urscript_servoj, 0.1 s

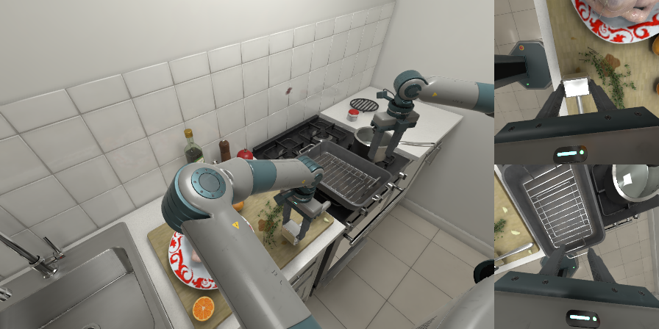R joints 128 61 -111 108 -69 97 -113, 520 -388 229, -1 0 -100, -37 -93 0, 56. L joints 118 13 -116 110 -69 68 5, 503 13 92, -1 7 -100, 99 14 0, 62. Torso joints 697. Base. Camera 190 346 788, 66 -35 -67, -51 -86 -4
servoj([2.2423, 1.0673, -1.9377, 1.8936, -1.2029, 1.6964, -1.9676]) # right
rq_move(142) # right
servoj([2.0566, 0.2208, -2.0215, 1.9284, -1.2008, 1.1870, 0.0851]) # left
rq_move(132) # left
set_torso([0.697])
set_base([0.000, 0.000, 0.0000])

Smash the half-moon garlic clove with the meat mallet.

servoj([2.2416, 1.0681, -1.9381, 1.8948, -1.2039, 1.6954, -1.9674]) # right
servoj([2.1152, 0.2576, -1.9636, 1.9167, -1.1268, 1.2318, 0.0364]) # left
rq_move(152) # left
